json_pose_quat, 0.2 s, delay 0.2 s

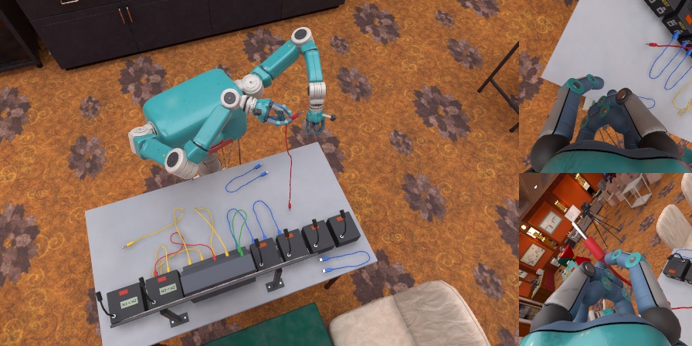R 431 178 659, 77 63 -10, -7 -6 -100, 0, tips 0 18 96, 8 0 122, 0 -16 67, -7 0 121. L 359 411 289, 37 -18 -91, 83 -38 41, 0, tips 0 -18 95, 12 0 123, 0 16 67, -12 0 123. Base. Camera 980 -331 1659, -38 27 -88, 56 83 1
{"right": {"position": [0.431, 0.178, 0.659], "rotation": [0.607, -0.668, 0.319, -0.289], "gripper": 0.000, "thumb": [0.000, 0.018, 0.096], "index": [0.008, 0.000, 0.122], "middle": [0.000, -0.016, 0.067], "ring": [-0.007, 0.000, 0.121]}, "left": {"position": [0.359, 0.411, 0.289], "rotation": [0.179, 0.823, 0.527, 0.113], "gripper": 0.000, "thumb": [0.000, -0.018, 0.095], "index": [0.012, 0.000, 0.123], "middle": [0.000, 0.016, 0.067], "ring": [-0.012, 0.000, 0.123]}, "base": [0.000, 0.000, 0.000]}

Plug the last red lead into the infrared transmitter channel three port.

{"right": {"position": [0.401, 0.164, 0.661], "rotation": [0.610, -0.673, 0.311, -0.281], "thumb": [0.000, 0.023, 0.085], "index": [-0.002, 0.000, 0.115], "middle": [0.000, -0.016, 0.075], "ring": [0.002, 0.000, 0.116]}, "left": {"position": [0.359, 0.411, 0.290], "thumb": [0.000, -0.023, 0.085], "index": [0.012, 0.000, 0.122], "middle": [0.000, 0.016, 0.075], "ring": [-0.012, 0.000, 0.122]}}
